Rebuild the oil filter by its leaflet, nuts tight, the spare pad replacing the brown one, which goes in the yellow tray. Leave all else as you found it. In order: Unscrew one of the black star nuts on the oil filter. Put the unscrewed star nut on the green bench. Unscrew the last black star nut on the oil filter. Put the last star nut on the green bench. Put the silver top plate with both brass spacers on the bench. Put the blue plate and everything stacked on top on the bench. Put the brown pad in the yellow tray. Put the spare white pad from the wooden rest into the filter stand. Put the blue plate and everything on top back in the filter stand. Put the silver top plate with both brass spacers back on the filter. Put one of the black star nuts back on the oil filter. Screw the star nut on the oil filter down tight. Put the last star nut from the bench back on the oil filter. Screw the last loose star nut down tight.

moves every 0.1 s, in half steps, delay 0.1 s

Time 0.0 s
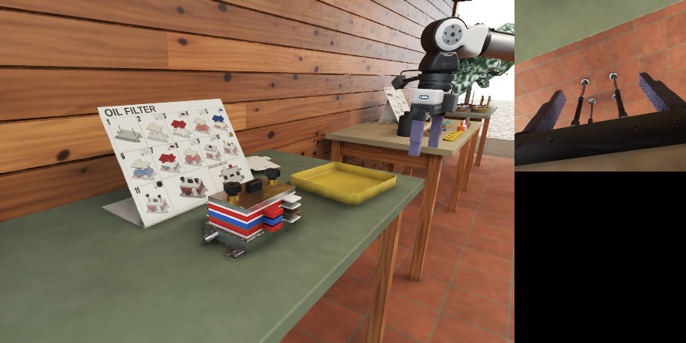C517 R595538424500600500570500571110e682498414

hold
R500494500
R500482500e500482500
R500464500e500464500
R500452500e500454500
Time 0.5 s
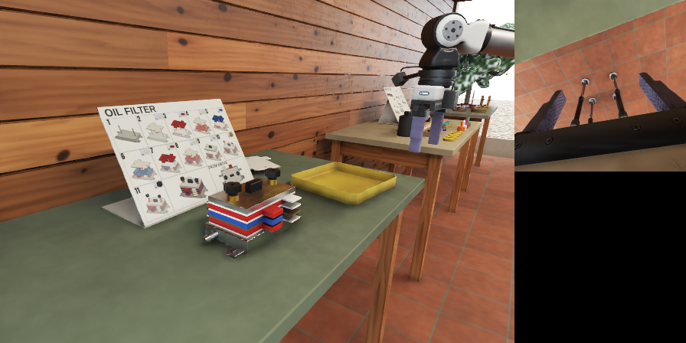C517 R595535424500600500570500571110e682496414

R500448500e498454499
R500454500e500458500
R500458500e500460500
R500466500e502462501
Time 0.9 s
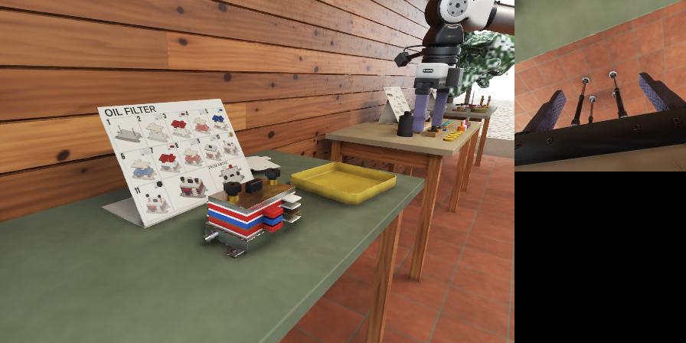C517 R595525424500600500570500571110e682486414

R500480500e502470501
hold
hold
hold
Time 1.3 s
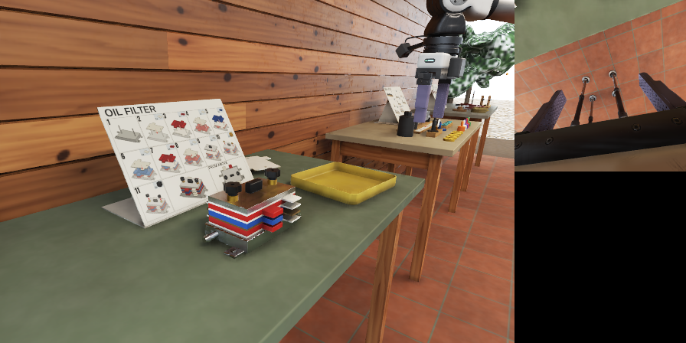C517 R595521424500600500570500571110e682480414

hold
hold
Re498510508
Re495524517
Re495526517
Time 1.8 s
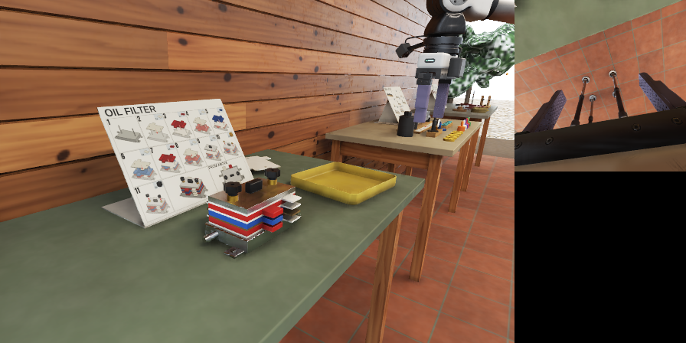C517 R595521424500600500570500571110e682481414

hold
hold
hold
hold
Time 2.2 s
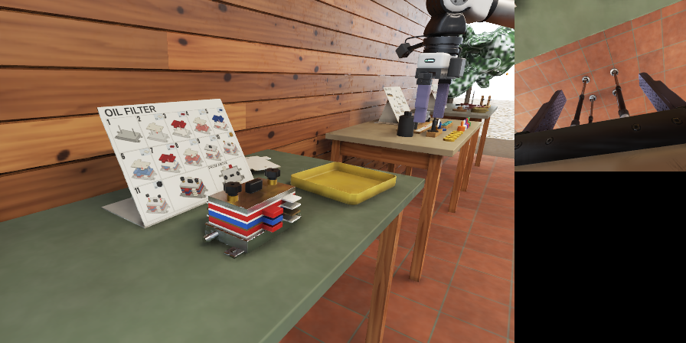C517 R595521424500600500570500571110e682485416

B501499500
B506496501
B515490503
B524484505
B532479506
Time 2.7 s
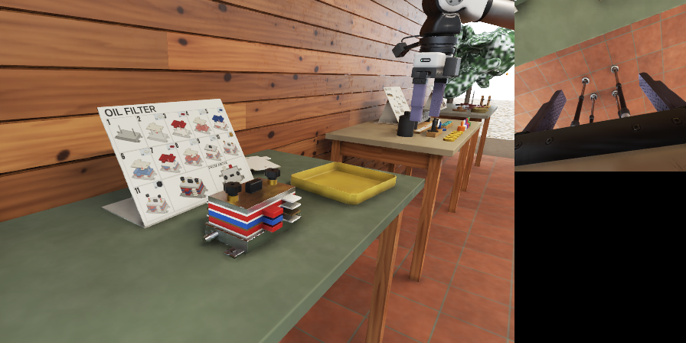C517 R594521428500600500570500572110e681485420

B539474508
B546470509
B550467510
B554465510
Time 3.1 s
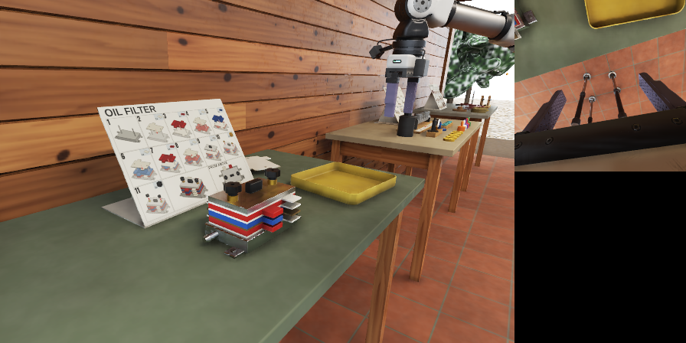C517 R586521447500600500568500573110e674485439

B556464511
B556463511
B555464511
B554465510
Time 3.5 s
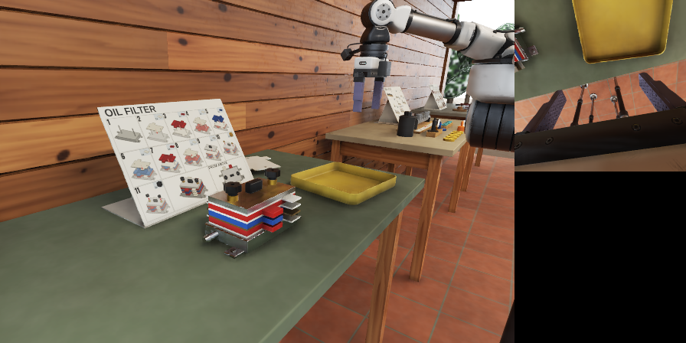C517 R575521473500600500566500575110e664485467

B551467510
B545470509
B539474508
B532479506
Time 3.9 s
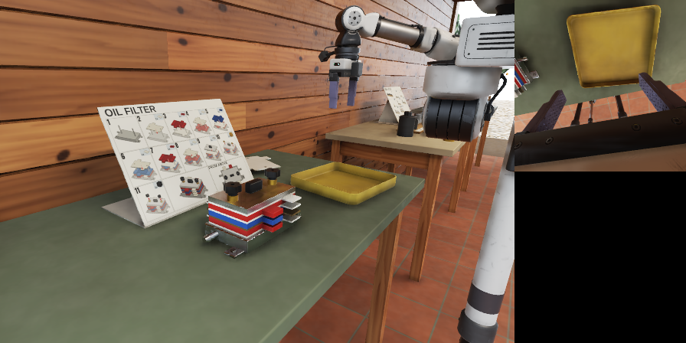C517 R565522495500600500563500577110e653485492

B524484505
B516490503
B507495502
hold
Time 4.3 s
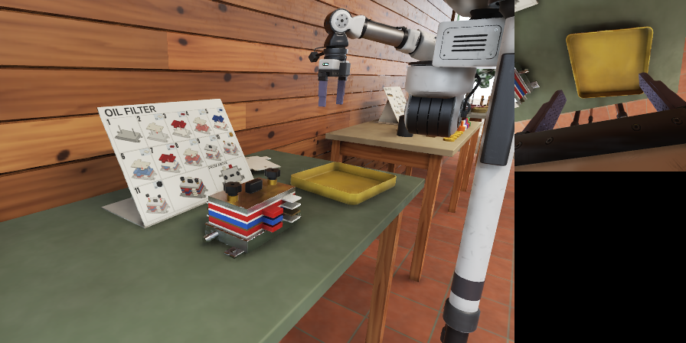C517 R560522505500600500562500578110e647485505

hold
hold
hold
hold
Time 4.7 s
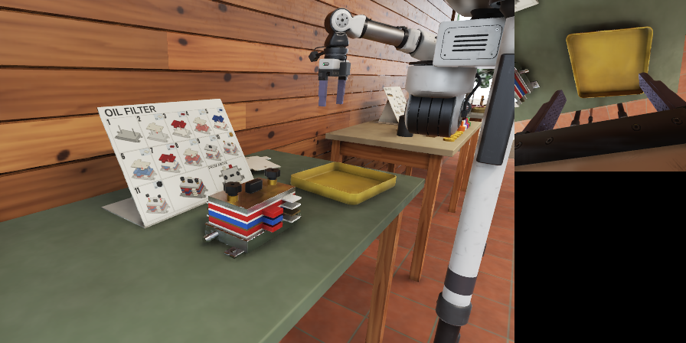C517 R560521504500600500562500578110e647485505

hold
R484508477500506500460
R466518453500510500460
R451526432500514500460
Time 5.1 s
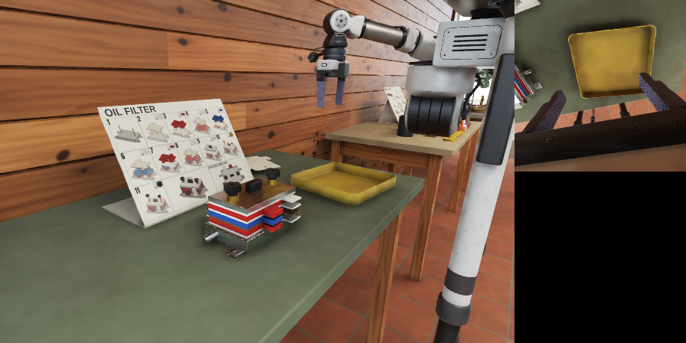C517 R558523501500600500565500576110e646484506

R442528419500518500500e432486528
R438530412500520500460e411504541
R436532411498520501462e401512543
R436532411498520501500e389516539
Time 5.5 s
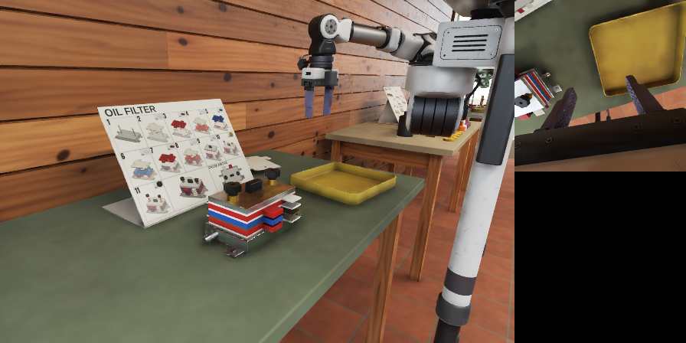C517 R545529484501600501574499567067e632481512

R436530411499520502500e376520534
R436532411500520500500e371516522
R436532411500520500500e368518512
R436530411499520502500e370512498
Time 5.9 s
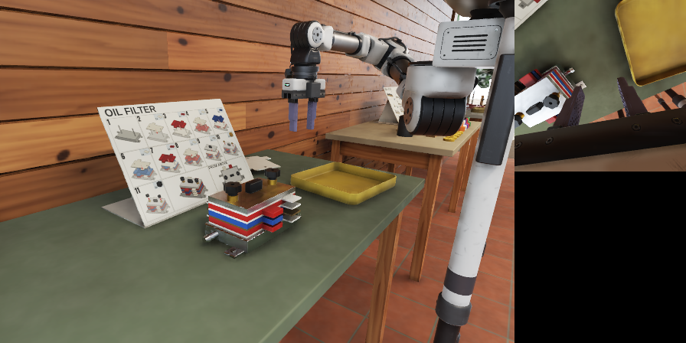C517 R531536465501600500583499555051e606484518

R436530411499520502500e368518488
R437530414499520502500e376512475
R440530419499520502500
R450522434499516502500e411508469
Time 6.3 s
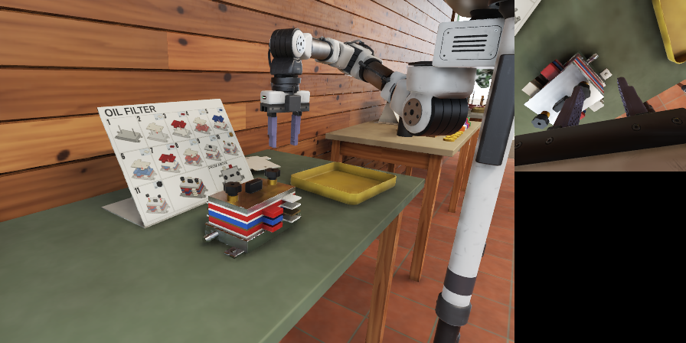C517 R517543446501600500591499542051e577487516

R464516452499510502500e433526481
R480510476498506501500e463524492
hold
hold
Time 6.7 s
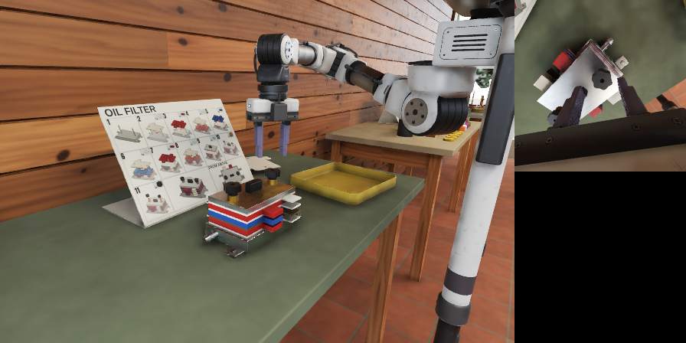C517 R511546437500600500594500535051e562490511

hold
R504522495
R507544491500498500500
R505554495
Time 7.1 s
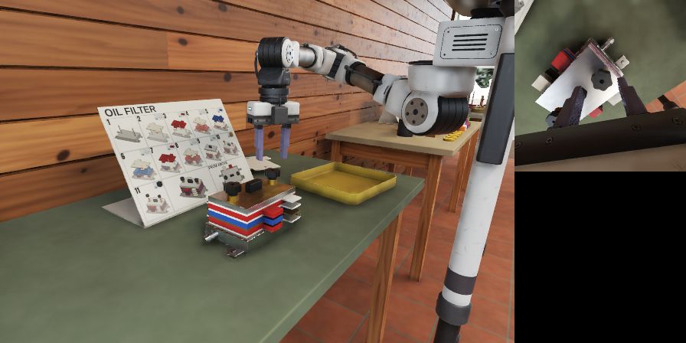C517 R511549436500600500593500536051e562491511

R502548499
R502532501
hold
R500502500
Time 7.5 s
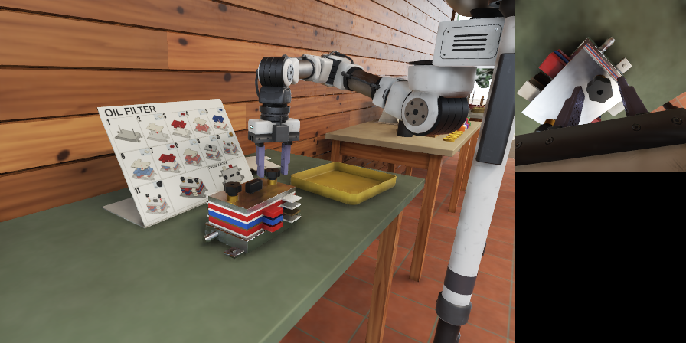C517 R512557436500600500593500536051e560495512

R500500500500500500474
hold
hold
hold
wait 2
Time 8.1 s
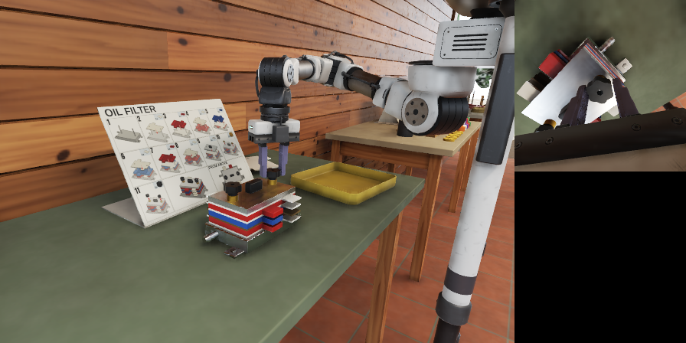C517 R512557436500600500593500536036e560495512

hold
hold
R500500500502454501500
R500500500502408501500e493522502
R500500500500390500500
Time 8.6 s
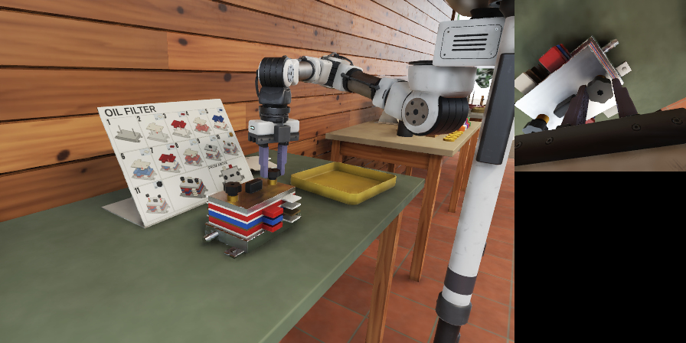C517 R512557436500600500582500557036e560497512

R500500500501390498500
R500500500500390500500e494526500
R500500500500390500500
R500500500500388500500
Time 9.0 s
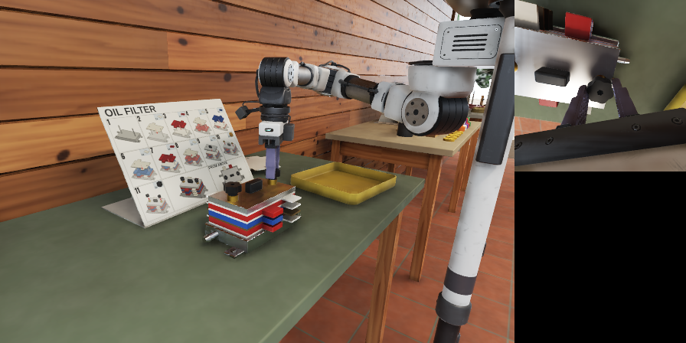C517 R512557436500600500515500599036e558503513

R500500500502388501500e494524500
R500500500502390501500
R500500500502390501500e496520501
R500500500502388501500
